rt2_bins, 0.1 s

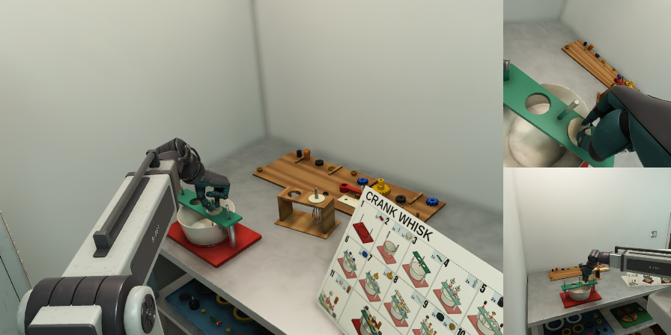R 466 460 983, -5 2 -100, 98 19 -4, 0, tips 15 38 121, 16 62 122, 7 33 70, -8 29 64, -17 31 57. Base. Camera 12 -619 1701, 42 78 -47, 84 -53 -11

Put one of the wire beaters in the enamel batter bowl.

0 128 128 128 128 128 128 239 128 126 128 128 129 128 128 128 132 128 128 131 127 128 131 128 128 128
